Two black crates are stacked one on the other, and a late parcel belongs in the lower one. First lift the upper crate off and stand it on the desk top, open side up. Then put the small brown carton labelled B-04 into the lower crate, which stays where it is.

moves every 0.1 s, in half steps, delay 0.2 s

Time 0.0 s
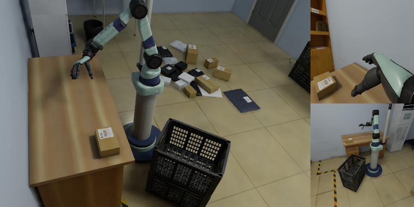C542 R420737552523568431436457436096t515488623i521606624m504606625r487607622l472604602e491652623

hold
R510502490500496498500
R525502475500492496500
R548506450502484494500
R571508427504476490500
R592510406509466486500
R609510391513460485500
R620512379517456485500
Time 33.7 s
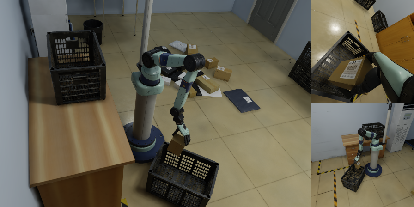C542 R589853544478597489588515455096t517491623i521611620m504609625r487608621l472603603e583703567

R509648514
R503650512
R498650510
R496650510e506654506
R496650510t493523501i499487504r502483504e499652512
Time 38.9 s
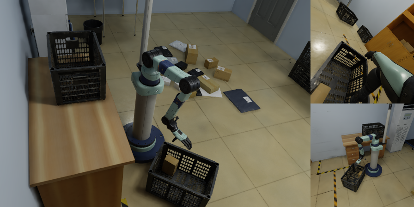C542 R596868544520595476581470449096t516473614i521620615m504621616r487622613l472617592e580734554

R517444473484514457500e471518479
R515454479488512465500
R511466484491510474500
R506480490495506484500
hold
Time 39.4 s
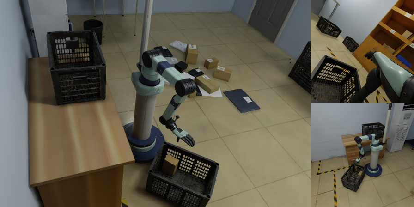C542 R600857539540585465566447447096t516473614i521620615m504621616r487622613l472617592e574737550

hold
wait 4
R502500498
hold
hold
hold
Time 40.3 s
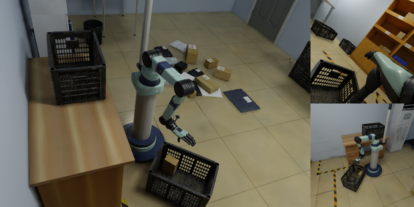C542 R601856538543582463562443446096t516473614i521620615m504621616r487622613l472617592e573738549

hold
hold
hold
hold
hold
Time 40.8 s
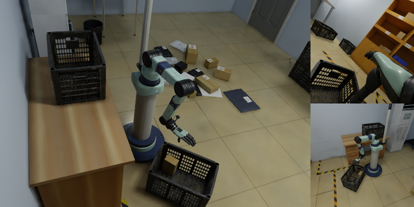C542 R601855538543582463562443446096t516473614i521620615m504621616r487622613l472617592e573738549

hold
hold
hold
hold
hold
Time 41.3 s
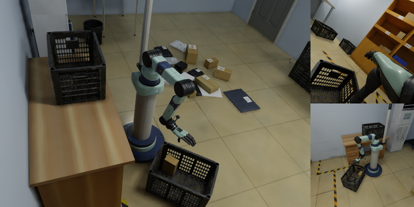C542 R601855538543582463562443446096t516473614i521620615m504621616r487622613l472617592e573738549

done
